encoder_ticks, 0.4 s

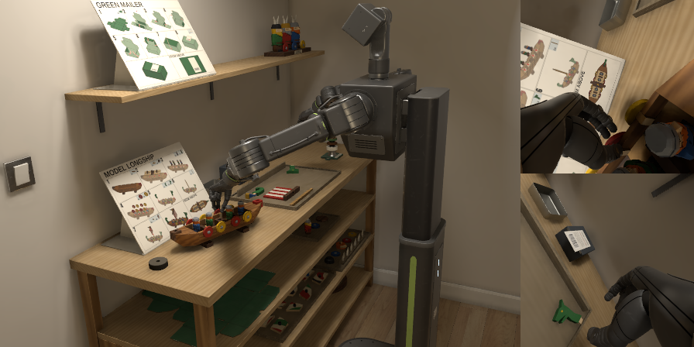R joints 94 86 -105 115 48 -47 32, 504 -421 1064, 15 -28 -95, 98 18 10, 26, tips 13 13 105, 13 66 105, 5 37 62, -9 34 56, -18 33 50. L joints 66 45 -93 100 30 -63 48, 549 204 915, 4 34 -94, -95 32 8, 15, tips 13 -25 104, 20 -52 105, 6 -52 105, -8 -34 49, -18 -34 44. Torso joints 824. Base. Camera -437 1563 1574, 49 -82 -30, -86 -50 -4
3115,3031,855,3360,2589,1508,2408,26,13,13,105,13,66,105,5,37,62,-9,34,56,-18,33,50,2795,2564,990,3190,2390,1333,2589,15,13,-25,104,20,-52,105,6,-52,105,-8,-34,49,-18,-34,44,824,0,0,2048

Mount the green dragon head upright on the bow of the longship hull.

2970,2851,803,3072,2147,1659,2554,19,13,17,104,13,61,105,5,36,63,-8,34,56,-18,33,51,2830,2622,1014,3270,2442,1304,2571,19,13,-23,104,20,-55,105,6,-55,106,-8,-34,55,-18,-34,48,824,0,0,2048
